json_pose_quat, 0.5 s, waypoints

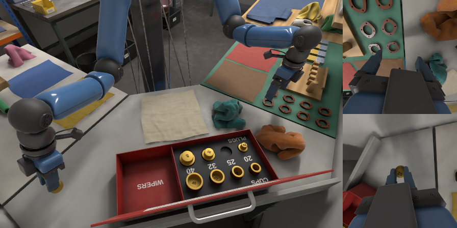R 425 -721 122, 11 -34 -93, -96 -29 0, 23. L 630 100 105, 0 0 -100, 0 -100 0, 94. Base. Camera 782 -570 625, -50 40 -77, 64 77 -2
{"right": {"position": [0.425, -0.721, 0.122], "rotation": [0.108, 0.789, -0.587, 0.148], "gripper": 0.023}, "left": {"position": [0.630, 0.100, 0.105], "rotation": [0.000, -1.000, 0.000, 0.001], "gripper": 0.094}, "base": [0.000, 0.000, 0.000]}

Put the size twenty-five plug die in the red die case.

{"right": {"position": [0.495, -0.578, 0.153], "rotation": [0.086, 0.867, -0.463, 0.162], "gripper": 0.000}, "left": {"position": [0.630, 0.101, 0.106], "rotation": [0.000, -1.000, 0.000, 0.000]}}
